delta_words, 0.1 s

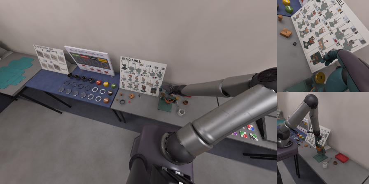R 220 703 408, -3 100 -1, -42 -1 91, 70, tips 15 5 125, 24 89 125, 7 89 126, -10 40 64, -21 39 58. Base. Camera 1715, 0 85 52, 100 0 0

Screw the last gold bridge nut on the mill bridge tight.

R left 20 away 17 tipright 2 open 1t500499500i500500500m500500500r500500502l501500502 B500500500
